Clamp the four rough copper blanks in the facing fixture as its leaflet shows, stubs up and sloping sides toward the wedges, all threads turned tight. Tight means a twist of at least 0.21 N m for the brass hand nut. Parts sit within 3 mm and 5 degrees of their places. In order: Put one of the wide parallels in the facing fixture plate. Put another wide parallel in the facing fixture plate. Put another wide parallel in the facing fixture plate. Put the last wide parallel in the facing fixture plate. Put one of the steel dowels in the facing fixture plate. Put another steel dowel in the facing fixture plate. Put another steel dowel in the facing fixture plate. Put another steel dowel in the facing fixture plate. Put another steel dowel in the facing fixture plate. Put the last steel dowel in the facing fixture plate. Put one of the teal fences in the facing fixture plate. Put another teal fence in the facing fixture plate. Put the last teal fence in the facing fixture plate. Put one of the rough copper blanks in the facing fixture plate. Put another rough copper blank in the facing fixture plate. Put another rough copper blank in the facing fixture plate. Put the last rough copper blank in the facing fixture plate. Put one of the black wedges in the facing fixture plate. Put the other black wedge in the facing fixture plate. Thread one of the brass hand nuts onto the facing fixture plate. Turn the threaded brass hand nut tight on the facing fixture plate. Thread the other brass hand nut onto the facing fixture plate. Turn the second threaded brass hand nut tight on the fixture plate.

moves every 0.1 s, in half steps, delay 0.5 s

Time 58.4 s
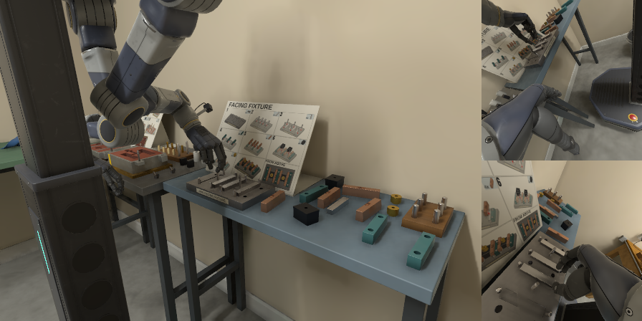C517 R476572474510599506573497432026t515526625i524567625m506567625r490541565l478539559e434515414 L380592474500600500400500499096t515512623i521394624m504394625r487393622l472396602e419535444

Rt501500500i500501500
R502500498t515507500i501511501m500505502r500500501
Rt539524492i502534499m501526505r500497515l501499506
Rt549543476i503558486m500558497r497523547l497507530
Rt535556461i502558476m499570482r492574548l487541544
Rt503557455i501539475m498557472r493604513l480578522
Rt488538469i500520483l484571498
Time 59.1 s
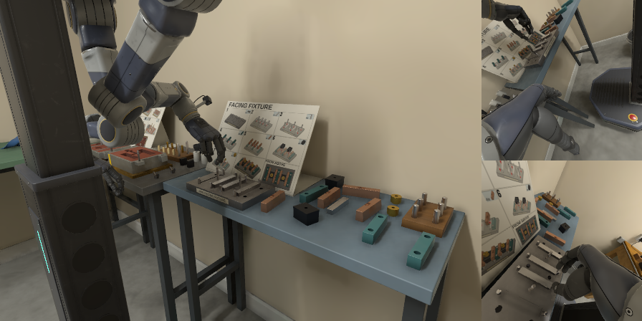C517 R476567474510599506573496432026t515526625i524567625m506567625r490541565l478539559e433514413 L380592474500600500400500499096t515512623i521394624m504394625r487393622l472396602e419535444

Rt491516487i500506495m499508493r500528486l494534489
Rt496502500i500497504m499491508r501502498l499509493
Rt496492511i501487512m500445524r501477514l500494504
Rt489485517i502480516m500401499r505426510l507460512
Rt480480516i502477515m501406456r507403472l516426490
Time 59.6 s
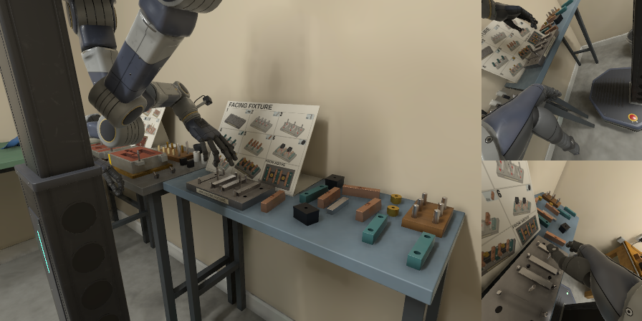C517 R477567474510599506573496432038t570586588i527635606m505642613r483608620l464578606e433514414 L380592474500600500400500499096t515512623i521394624m504394625r487393622l472396602e419535444

Rt479484509i501482510m502446441r505429441l517433461
Rt486490504i500488505l515467454
Rt495497501i500495502l505495471
Rt499498501m500500493l500499492
R502498496t500498500m500501495r500500498l500500497
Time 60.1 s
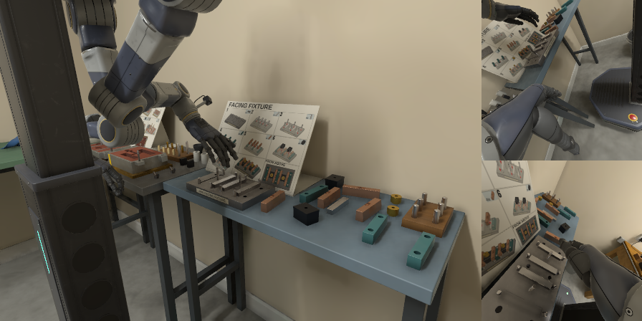C517 R477567474510599506573496432001t554595585i528629611m503593627r485609619l461603600e433514414 L380592474500600500400500499096t515512623i521394624m504394625r487393622l472396602e419535444

R508486494500496500500l501500498
R517476491500490500500
R537480482500480502500t499500500
R560490473498472502500l500501499
R574496468498466502500
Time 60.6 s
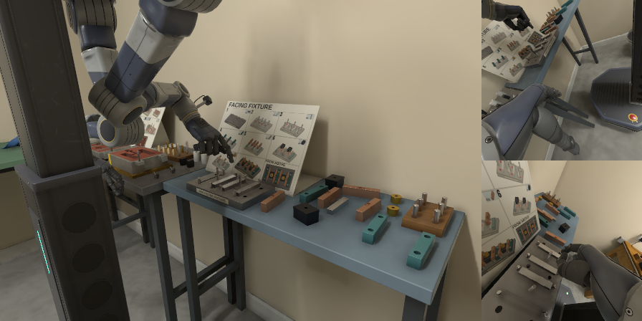C517 R477567474510599506573496432000t533580595i529610621m505539567r490538560l478537557e433514414 L380592474500600500400500499096t515512623i521394624m504394625r487393622l472396602e419535444

R580500466498464502500
R580500464498464502500
R580500466498464502500e553544449
R580498466498464500500
R580498464498464500500
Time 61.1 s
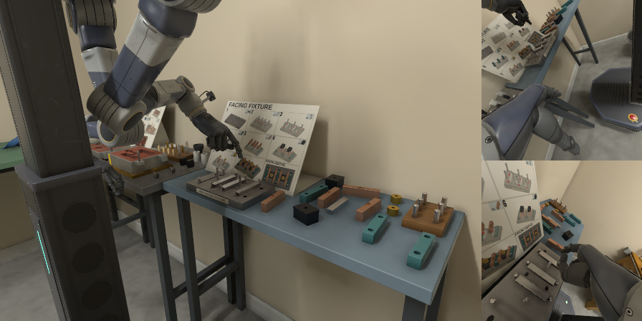C517 R485563470508599506582497443000t533578595i529610621m505540564r490538559l478537555e435518408 L380592474500600500400500499096t515512623i521394624m504394625r487393622l472396602e419535444

R580500464498462502500
R580500466498462502500
R580498468498464500500
R580496468498464500500
R578498466498464500500
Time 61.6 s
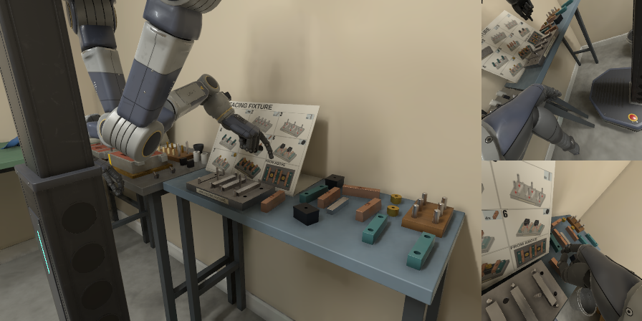C517 R507563461504600506597498474000t532578595i529610621m505540564r490538559l478538554e447530394 L380592474500600500400500499096t515512623i521394624m504394625r487393622l472396602e419535444

R578500464498464500500
R580500466498464500500
R580500466498464498500
R578504466498462498500
R576510466498462500500
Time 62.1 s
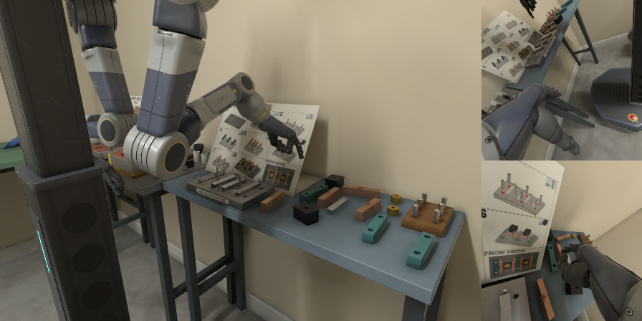C517 R529563453501600505599499510000t532578595i529610621m505540564r490538559l478538554e460535384 L380592474500600500400500499096t515512623i521394624m504394625r487393622l472396602e419535444

R572522468498464500500
R566540472498464498500
R551562479498464498500
R533576486498468498500
R515572491498482498500
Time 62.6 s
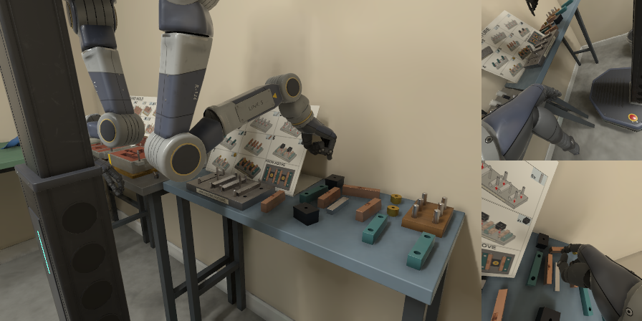C517 R551564443500600503590499544000t532578595i529610621m505540564r490538559l478538554e470537385 L380592474500600500400500499096t515512623i521394624m504394625r487393622l472396602e419535444

R504558496500494498500
R498536498
R496518500
R498510500500500500500
hold
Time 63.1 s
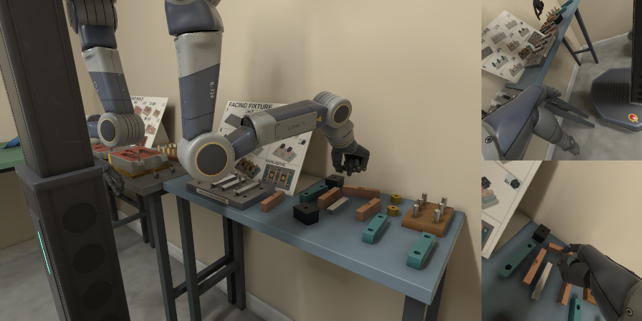C517 R568577437499600500570500571000t532578595i529610621m505540564r490538559l478538554e483538384 L381592474500600500400500499096t515512623i521394624m504394625r487393622l472396602e419535444

hold
hold
hold
hold
hold
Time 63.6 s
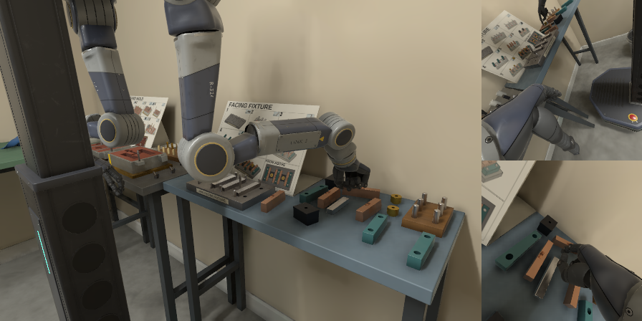C517 R568587436500600500568500573000t532578595i529610621m505540564r490538559l478538554e482538384 L380592474500600500400500499096t515512623i521394624m504394625r487393622l472396602e419535444

R496498500
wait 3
R498504500
R496512500
R496520500
R498526498
R498522498
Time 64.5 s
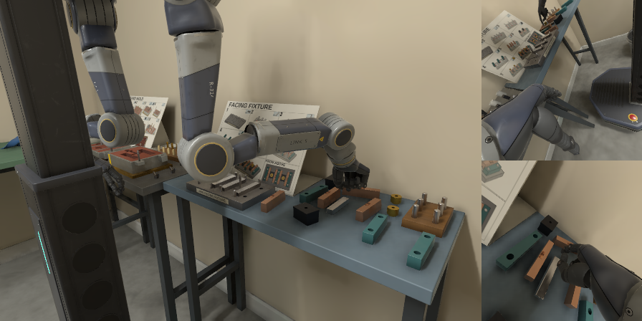C517 R568587437500600500568500573000t532578595i529610621m505540564r490538559l478538554e482538384 L381592474500600500400500499096t515512623i521394624m504394625r487393622l472396602e419535444

R498516498
R494508494
R489500489
R483498483
R479498479
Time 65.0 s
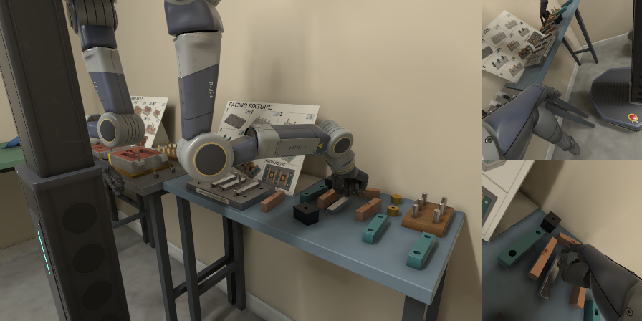C517 R568592437500600500568500573000t532578595i529610621m505540564r490538559l478538554e482538384 L381592474500600500400500499096t515512623i521394624m504394625r487393622l472396602e419535444

R481498481
R487498487i500499501
R494496494
R502490500i500498501
R504474502i500499500
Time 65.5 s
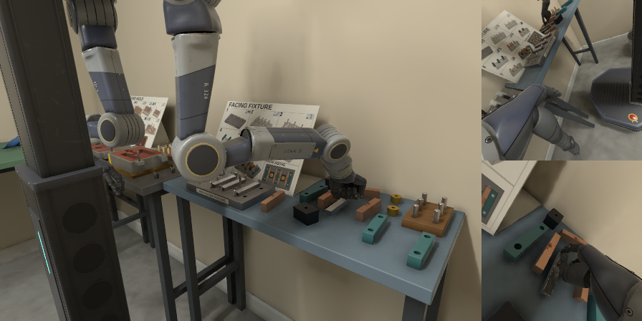C517 R565593434500600500568500573000t532578595i529611621m505540564r490538559l478538554e478538385 L381592474500600500400500499096t515512623i521394624m504394625r487393622l472396602e419535444

R502458502
R498448500
R498448498
R498468498
hold
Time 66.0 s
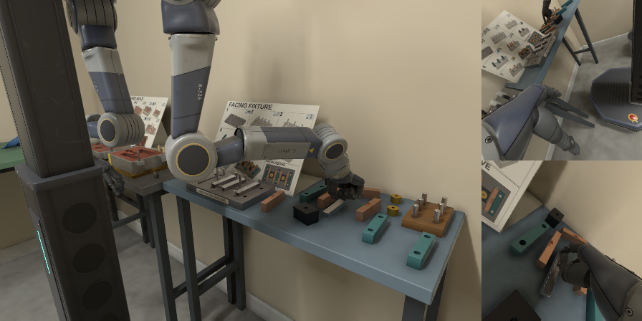C517 R563592432500600500568500573000t532578595i529609622m505540564r490538559l478538554e475538386 L381592474500600500400500499096t515512623i521394624m504394625r487393622l472396602e419535444

hold
R500500500
hold
Rt500498502m500500501
Rt499485515i498499501m500498512
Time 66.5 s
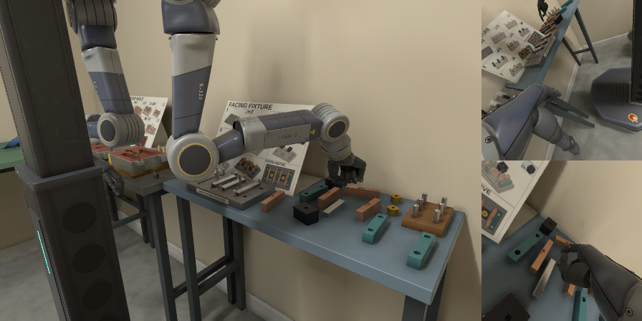C517 R563581432500600500568500573000t532578595i529610621m505540564r490538559l478538554e476538386 L380592474500600500400500499096t515512623i521394624m504394625r487393622l472396602e419535444

Rt494453531i497498502m500510541r500500502l500500501
Rt488426528i496496503m500541557r500500503l501501503
Rt486429513i497496502m501565545r500502506
Rt488453499m501556520l501500502
Rt493477495i499499500l500500502
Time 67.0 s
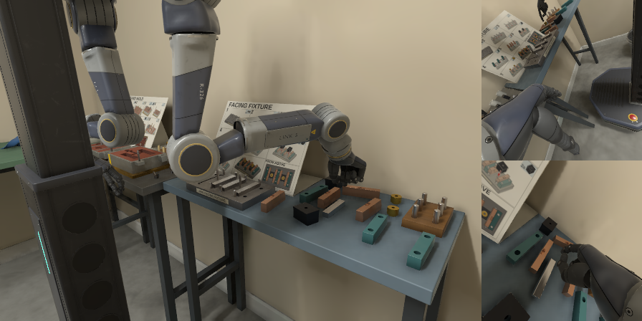C517 R563581432500600500568500573000t532577596i529610621m505540565r490538559l478538554e476538386 L381592474500600500400500499096t515512623i521394624m504394625r487393622l472396602e419535444

Rm500510499
Rr500501501l501501501
Rl501501501
hold
R498492498500496500500t500513501i500487501m500491500
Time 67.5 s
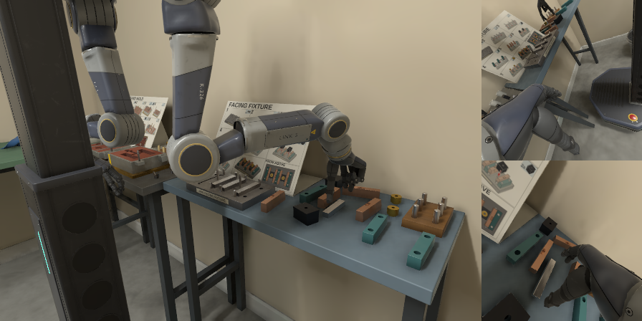C517 R563581432500600500568500573095t517494625i524605624m506601626r490539564l479538558e476538386 L381592474500600500400500499096t515512623i521394624m504394625r487393622l472396602e419535444

R498482498500492500500t500517501i500483501m500487500
R498480498500486498500t500515501i500485501m500487500
R496488498500478498500t500513500i500487500m500487500
R494492498502472500500t500514500i500487500m500488500
R494494498502468500500t500513500i500488500m500488500
R492496496502466500500t500511500i500488500m500488500
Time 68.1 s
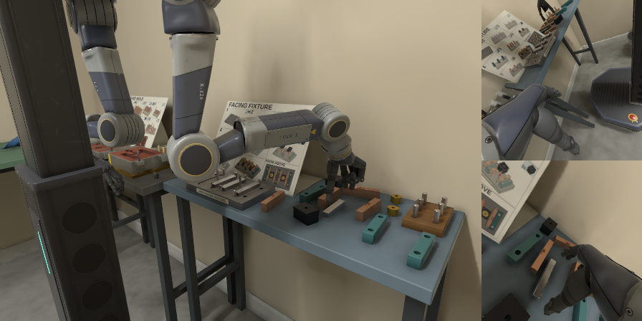C517 R563580432500600500567500574096t515490623i524602625m506604625r490540566l479539559e476538386 L381592474500600500400500499096t515512623i521394624m504394625r487393622l472396602e419535444

R492498494500464500500t500509500i500495500m500488500
R492498496500464500500t500507500i500495500m500490500e529500484
R492498496502466500500t500502500i500497500m500495500
R490498493502466500500t500502500m500497500
R490498497502464500500t500505499i499497499m500498499
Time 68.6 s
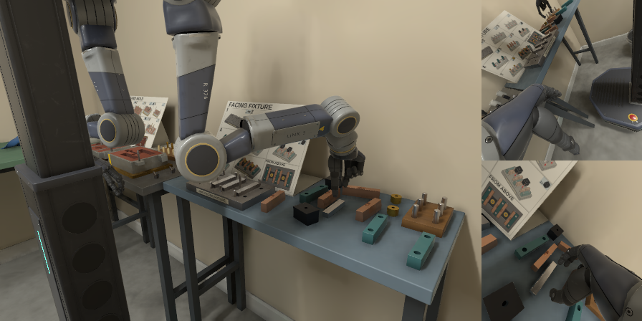C517 R562577432501600501549499587050t515515624i524578625m506583625r490540566l479539559e480538385 L381592474500600500400500499096t515512623i521394624m504394625r487393622l472396602e419535444

R492498498500466500500t500502500i500499500m500499500
R490500495500466500500t500506499i500496500m500497500
R490500495502464502500t500498501i500502501m500501501
R492500496502464502500t500498500i500501500m501500500
R492500496500466500500
